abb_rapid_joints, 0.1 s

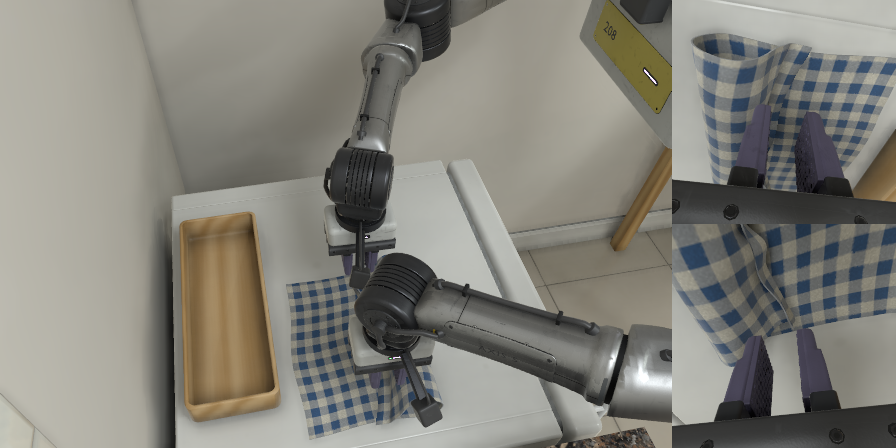R joints 78 -12 -92 55 80 -84 -20, 542 165 77, 0 0 -100, 100 -3 0, 22. L joints 79 55 -92 94 83 -79 128, 542 347 77, 0 0 -100, 100 -2 0, 22. Torso joints 355. Base. Camera 670 678 786, -12 -63 -77, -98 18 0
T_ROB_R: MoveAbsJ [78.4,-12.3,-92.0,55.1,80.3,-83.9,-20.4], vmax, fine, tool0;
T_ROB_R: g_MoveTo 22.4;
T_ROB_L: MoveAbsJ [79.0,55.3,-92.4,93.6,83.1,-78.8,127.7], vmax, fine, tool0;
T_ROB_L: g_MoveTo 22.3;
Set_torso [354.5];
Set_base [0.0,0.0,0.0];

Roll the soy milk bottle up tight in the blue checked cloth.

T_ROB_R: MoveAbsJ [80.1,-5.1,-91.5,68.2,81.0,-85.9,-14.7], vmax, fine, tool0;
T_ROB_L: MoveAbsJ [79.8,59.4,-91.7,103.8,82.6,-80.9,133.7], vmax, fine, tool0;
T_ROB_L: g_MoveTo 45.3;
Set_base [0.0,0.1,0.0];
